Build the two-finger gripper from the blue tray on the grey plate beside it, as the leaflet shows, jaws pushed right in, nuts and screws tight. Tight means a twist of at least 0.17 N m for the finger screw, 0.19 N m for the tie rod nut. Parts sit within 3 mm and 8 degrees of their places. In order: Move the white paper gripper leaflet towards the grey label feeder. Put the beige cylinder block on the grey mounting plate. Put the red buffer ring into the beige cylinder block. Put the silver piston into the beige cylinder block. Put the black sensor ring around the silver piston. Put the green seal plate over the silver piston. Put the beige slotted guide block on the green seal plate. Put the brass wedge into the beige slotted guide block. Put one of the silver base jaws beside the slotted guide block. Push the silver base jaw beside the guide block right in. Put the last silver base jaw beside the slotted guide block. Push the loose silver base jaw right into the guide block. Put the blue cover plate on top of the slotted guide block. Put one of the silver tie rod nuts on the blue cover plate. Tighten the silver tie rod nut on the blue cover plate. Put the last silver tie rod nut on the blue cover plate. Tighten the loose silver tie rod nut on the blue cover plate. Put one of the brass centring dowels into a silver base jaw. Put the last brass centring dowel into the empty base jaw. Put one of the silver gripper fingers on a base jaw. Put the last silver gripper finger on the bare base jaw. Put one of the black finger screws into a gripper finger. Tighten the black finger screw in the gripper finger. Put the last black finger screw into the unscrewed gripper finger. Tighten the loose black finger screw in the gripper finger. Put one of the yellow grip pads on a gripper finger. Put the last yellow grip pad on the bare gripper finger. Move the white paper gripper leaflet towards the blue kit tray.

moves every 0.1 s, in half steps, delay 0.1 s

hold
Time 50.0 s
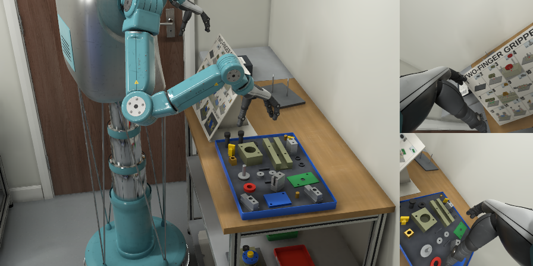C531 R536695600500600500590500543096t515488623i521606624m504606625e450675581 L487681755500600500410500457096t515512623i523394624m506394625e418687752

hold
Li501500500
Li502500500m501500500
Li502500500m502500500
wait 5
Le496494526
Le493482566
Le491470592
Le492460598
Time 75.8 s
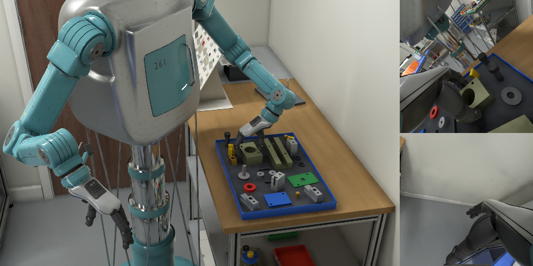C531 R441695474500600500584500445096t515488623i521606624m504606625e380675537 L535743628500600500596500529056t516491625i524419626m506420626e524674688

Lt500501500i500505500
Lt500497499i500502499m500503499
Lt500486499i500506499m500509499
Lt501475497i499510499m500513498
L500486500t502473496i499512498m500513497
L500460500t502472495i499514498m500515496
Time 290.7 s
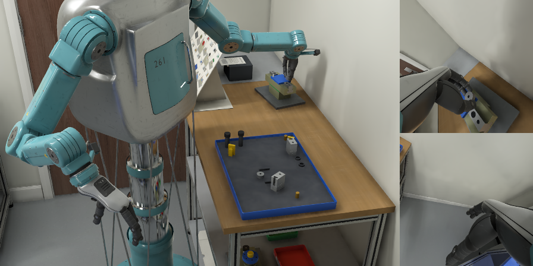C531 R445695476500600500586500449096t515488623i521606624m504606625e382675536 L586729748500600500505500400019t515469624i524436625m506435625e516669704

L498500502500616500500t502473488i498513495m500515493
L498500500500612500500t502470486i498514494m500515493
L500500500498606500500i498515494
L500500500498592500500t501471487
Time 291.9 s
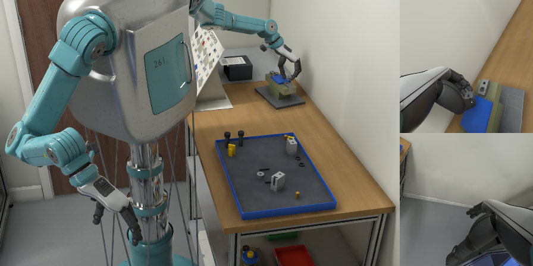C531 R445695476500600500586500449096t515488623i521606624m504606625e382675536 L585729749499600500404499528016t517467623i525437625m506437624e507655723

L502498498m500510496
Lt499480493i498509497
Lt499481493m500509496
L502500498500498500500t499486495i498506498m500507497
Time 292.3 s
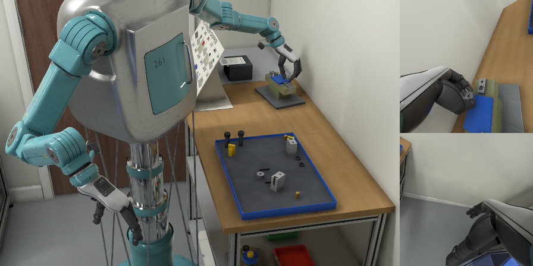C531 R445695476500600500586500449096t515488623i521606624m504606625e382675536 L585729749500600500408500540016t516468624i524437625m506437625e512654721

L502500500500486500500t500495498i500502499m500502499
L502500500500472500500t501500500i500499500m500499500
L500500500502454502500t500501500i500498500m500499500
L500500500500438502500t500501500i500498500m500498500
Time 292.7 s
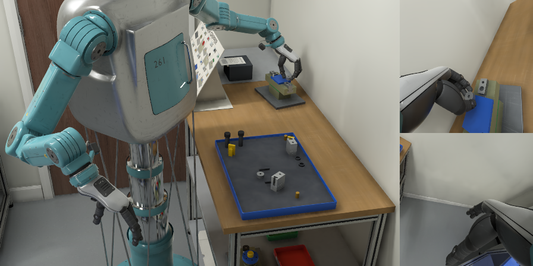C531 R445695476500600500586500449096t515488623i521606624m504606625e382675536 L585729749499600500404499527019t516470624i524436625m506436625e505655724

L499502496500432500500t500501500i500498500m500497500e446502516
L499500494500432498500t501502500i500498500m500497500e458524496
L501500496498430498500i500498500
L502500500500426498500t500502500i500499500
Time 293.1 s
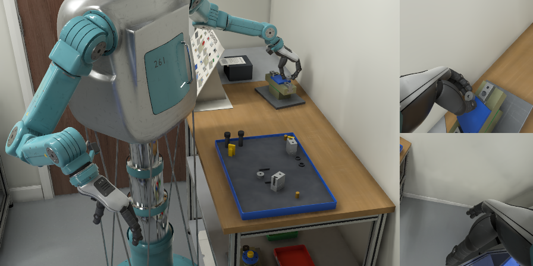C531 R445695476500600500586500449096t515488623i521606624m504606625e382675536 L585729748499600500401499485023t516472624i524434625m507433625e497657726

L502500500500420500500
L502500502502404500500t499501500
L502500500502388500500t499501500
L502500500502380500500i500499500
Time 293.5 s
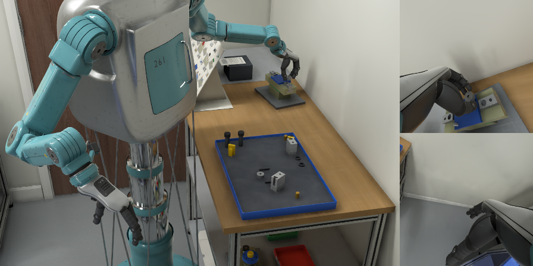C531 R445695476500600500586500449096t515488623i521606624m504606625e382675536 L585729748499600499434499425026t516473624i524433625m507432625e500669715

L500500500502380500500t499501501
L500500498502384502500
L500500498502394502500
L498498498502434502500
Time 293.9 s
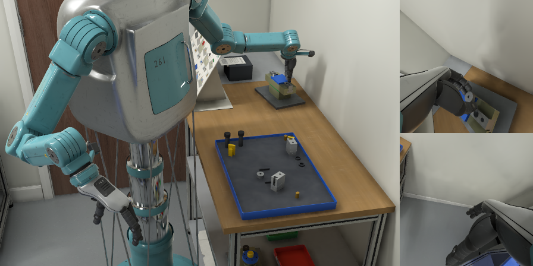C531 R445695476500600500586500449096t515488623i521606624m504606625e382675536 L586729748501600499513499401028t515475625i524432625m507432625e522668701

L496500497
L496500499500496502500
hold
hold
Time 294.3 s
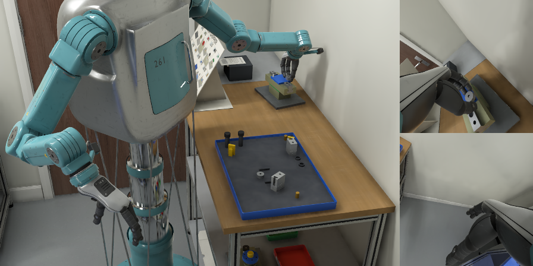C531 R445695476500600500586500449096t515488623i521606624m504606625e382675536 L585729748500600500532500405028t515475625i524432625m507432625e526666699

L500502500500502500500t500494500i499503501m500504501
L500502500500508500500
L500502500500518500500i500504500m500505500
L500500500498532500500t500496499i500502499m500502499
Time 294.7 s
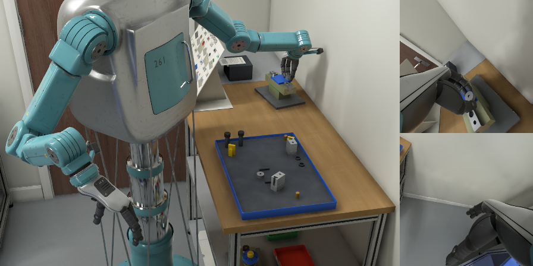C531 R445695476500600500586500449096t515488623i521606624m504606625e382675536 L585729748500600500528500404021t515470625i524434626m507435626e523667700

L500502500498564500500t501489496i499505498m500505497
L500502500500598500500t501482494i499508498m499508496
L498500502500616500500t502478492i499510497m499511495e393504569
L500500502498618500500t503471488i498514496m499515494
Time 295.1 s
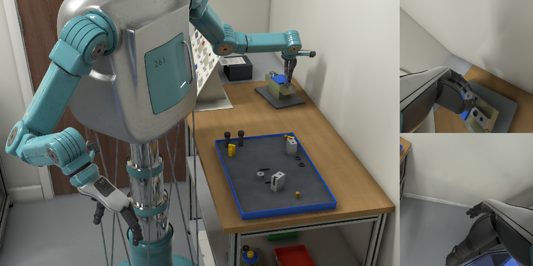C531 R445695476500600500586500449096t515488623i521606624m504606625e382675536 L585729748499600500475500403017t516468624i524436625m506436625e505671709

L500500502498612500500t502471487i498514495
L500500500498606498500t502472488
L500500500498594498500t501473489i498513496m500513495
L502500502498578500500t501476490i498511496m501512495
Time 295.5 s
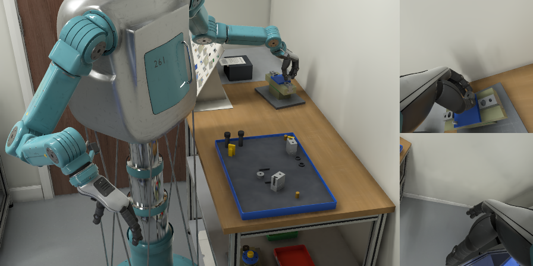C531 R445695476500600500586500449096t515488623i521606624m504606625e382675536 L585729748499600500413499451015t516467624i524437625m505437625e495662722

L502500502500570500500t501478492i498510497m501511496
L502500502500568500500t501480493i498509497m500510496
L502500502498566500500t501482494i498507498m500508497
L502500500498566500500t500484494
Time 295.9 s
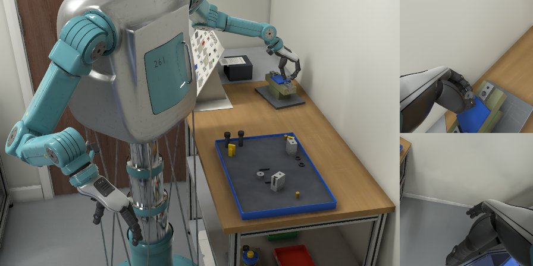C531 R445695476500600500586500449096t515488623i521606624m504606625e382675536 L585729749499600500400499501016t516468624i524437625m506437625e501656725

L502500500498568500500t500484495i499507498m500507497
L502500498498550500500
Lt500481494i499508498m500508497
L502498498500506500500t499480493
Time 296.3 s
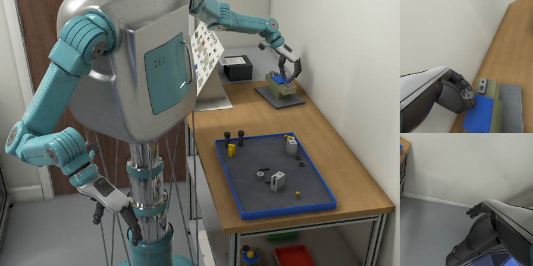C531 R445695476500600500586500449096t515488623i521606624m504606625e382675536 L585729749500600500408500539017t516469624i524437625m506437625e512655721

hold
Lt499482494
L502500498500496502500t499488496i499505498m500505498
L502500498500484502500t500497500i500501500m500501500
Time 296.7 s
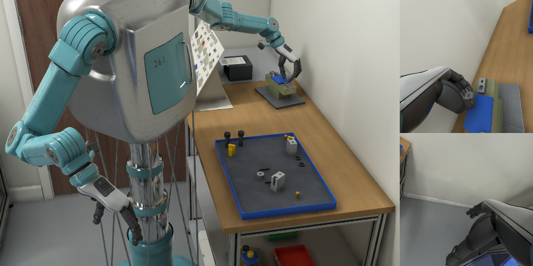C531 R445695476500600500586500449096t515488623i521606624m504606625e382675536 L585729749500600500408500540016t516468624i524437625m507437625e512655721

L502500498500468500500t500501500i500499500m500499500
L500500500500448500500t500501500i500498500m500498500
L498502498500434500500t501501499i500497500m500498500
L499502496498430500500t501501500i500497500m500497500e449506512
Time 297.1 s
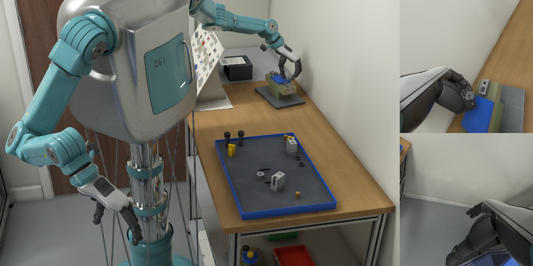C531 R445695476500600500586500449096t515488623i521606624m504606625e382675536 L585729749499600500401499512021t515471625i524435625m507435625e501656725

L499500494498430500500t501502500i500497500m500497500e463526493
L500498498500428500500t500502500i500499500
L502498500500426498500
L502500502500416498500t500502500
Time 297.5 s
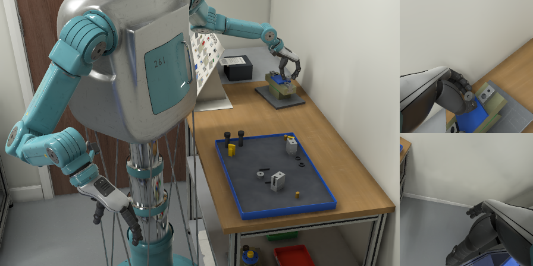C531 R445695476500600500586500449096t515488623i521606624m504606625e382675536 L585729748499600499407499462026t516473624i524432625m507432625e495662722

L502502500502398500500t499501500
L502500500502384502500t499501500
L502500498502380500500
L502500500502382500500
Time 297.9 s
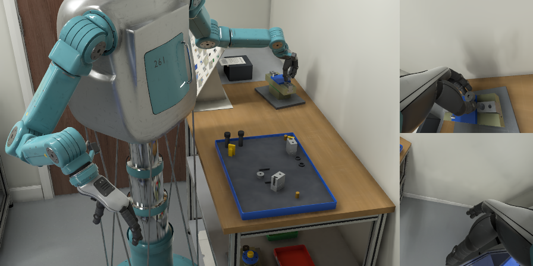C531 R445695476500600500586500449096t515488623i521606624m504606625e382675536 L585729748500600499458499409027t515474624i524432625m507432625e506671709

L502500500502386502500
L500500498501404504500
L498500498501446504500
L496500497
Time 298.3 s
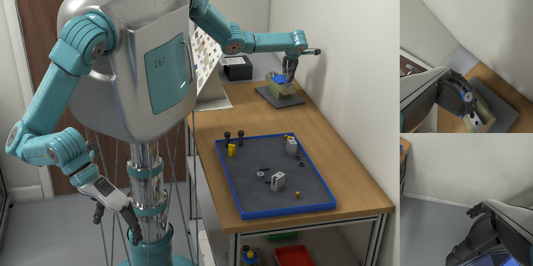C531 R445695476500600500586500449096t515488623i521606624m504606625e382675536 L586729748500600499530499405027t515474624i524432625m507432625e526666699

hold
L498500500
hold
hold
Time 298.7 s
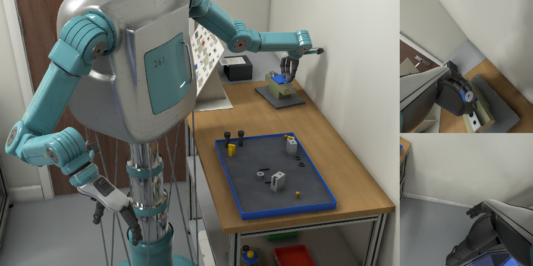C531 R445695476500600500586500449096t515488623i521606624m504606625e382675536 L585729748499600500532500405027t515474624i524432625m507432625e526666699

Le496496511
hold
hold
hold
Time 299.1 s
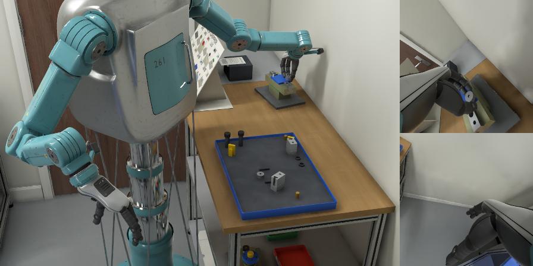C531 R445695476500600500586500449096t515488623i521606624m504606625e382675536 L585729748499600500532500405027t515474624i524432625m507432625e526665700

L502500500500504498500t500499500m500501500
L500500500500508498500t500495500i499504500m500505500
L498500500500516500500
L498500500500530500500t500495500i500504500m500505500
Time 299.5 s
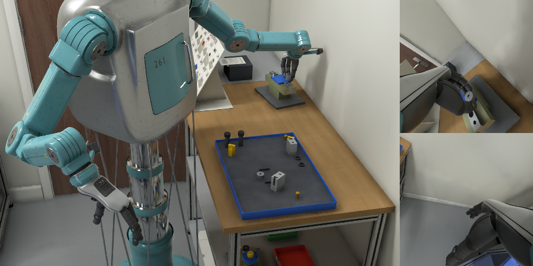C531 R445695476500600500586500449096t515488623i521606624m504606625e382675536 L585729748500600500528500404022t515472624i524434625m507434625e524666701

L500502500498566500500t500494498i500502499m500503498
L500502500498598500500t502481493i499509497m499509496
L498500500500616500500t503470487i498515495m499514493e393500569
L500500500500618498500t503468486i497516495m499516493
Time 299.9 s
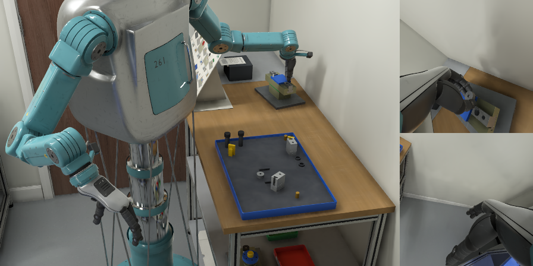C531 R445695476500600500586500449096t515488623i521606624m504606625e382675536 L585729748499600500475500403016t516468623i524436625m506436625e510671707

L500498502498612498500t503468485i497516494
L500498500498606500500t503469486i497517494m499516493
L500500500498592500500t502471487i498516494
L502500500498576500500t501474489i498515495m500514494
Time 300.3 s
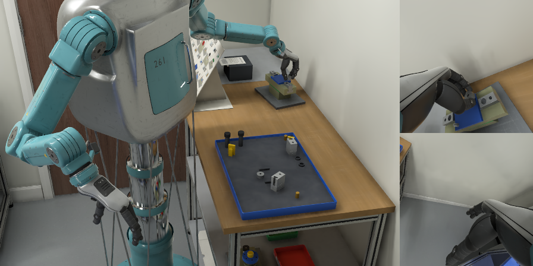C531 R445695476500600500586500449096t515488623i521606624m504606625e382675536 L585729748499600500413499451015t516467623i524437625m505437624e495663721

L500500502500566500500t501476491i498513496m501512495
L500498502500564500500t501479492i498511496m501511496
L502500502500564500500t500481493i498510497m500510496
L502500500498566500500t500483494i498509497m500509497
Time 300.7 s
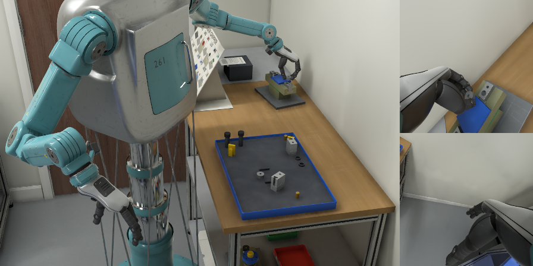C531 R445695476500600500586500449096t515488623i521606624m504606625e382675536 L585729749499600500400499503016t516468624i524437625m506437625e500655726

L502500500498566500500t500483494m500508497
L502500500500554498500t500484495i498508498
L500498498500530498500
Lt500481494i499509497
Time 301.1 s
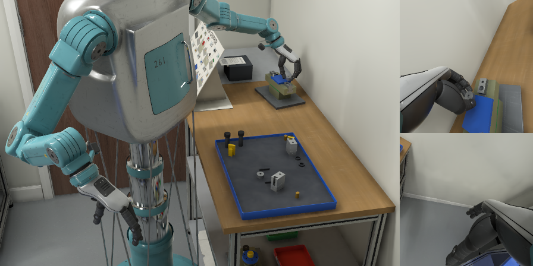C531 R445695476500600500586500449096t515488623i521606624m504606625e382675536 L585729749501600500408501539017t516469624i523437625m506437625e511655722

hold
hold
Lt500483494i498508497
hold
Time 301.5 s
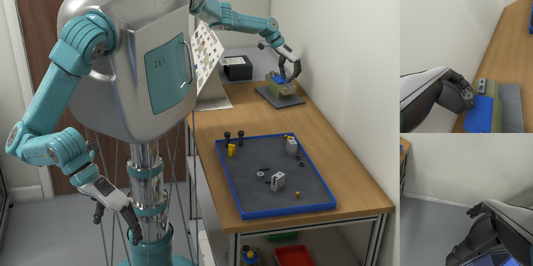C531 R445695476500600500586500449096t515488623i521606624m504606625e382675536 L585729749500600500408500539016t515469624i524437625m506437625e511655722

hold
L500498498
Lt501480493i499509497m500509496
hold
Lt501479492
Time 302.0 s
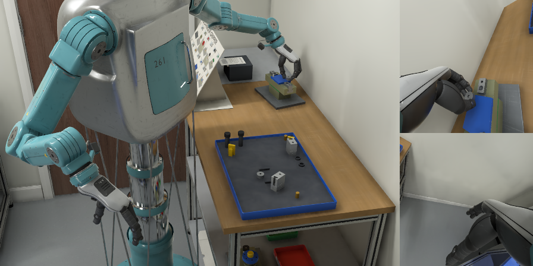C531 R445695476500600500586500449096t515488623i521606624m504606625e382675536 L585729749500600500408500539016t515468624i524437625m506437625e511655722

hold
Lt501483495i499507498m500508497
L500498500500488500500t500494498i499503499m500503499
L500498500500474500500t500501500i500499500m500499500
L500498500500456500500t500501500
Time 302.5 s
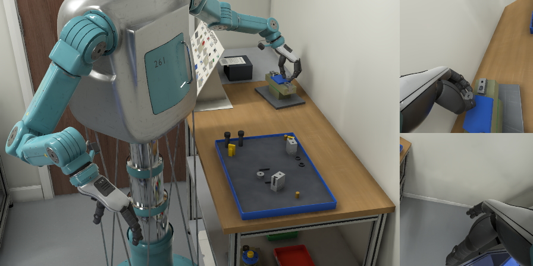C531 R445695476500600500586500449096t515488623i521606624m504606625e382675536 L585729749500600500406500534018t515469624i524437625m506436625e507655723

L500498500500440500500t501501500i500498500m500499500
L498500498500432500500t501501500i500498500m500498500e448498518
L499502496498432500500t501502500i500497500m500497500e459518500
L500500498498430500500m500498499e471534484
